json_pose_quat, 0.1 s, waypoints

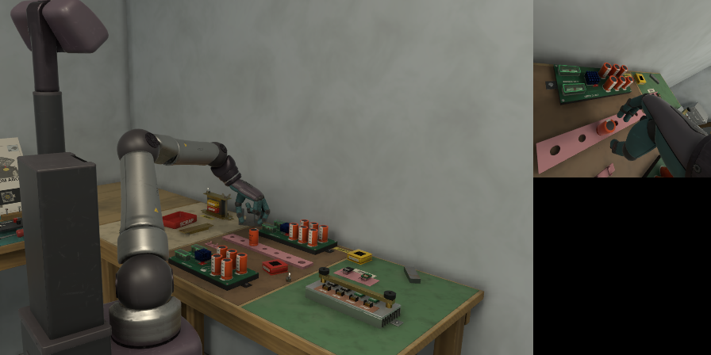R 569 332 95, -1 0 -100, 76 -66 0, 42, tips 15 18 124, 24 75 125, 6 75 125, -10 40 66, -21 39 59. Base. Camera -333 -884 574, 60 77 -22, 79 -62 2
{"arm": {"position": [0.569, 0.332, 0.095], "rotation": [0.000, 0.910, 0.415, -0.004], "gripper": 0.042, "thumb": [0.015, 0.018, 0.124], "index": [0.024, 0.075, 0.125], "middle": [0.006, 0.075, 0.125], "ring": [-0.010, 0.040, 0.066], "little": [-0.021, 0.039, 0.059]}, "base": [0.000, 0.000, 0.000]}

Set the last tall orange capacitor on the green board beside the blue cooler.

{"arm": {"position": [0.578, 0.337, 0.086], "rotation": [-0.001, 0.912, 0.410, 0.000], "little": [-0.021, 0.040, 0.058]}}
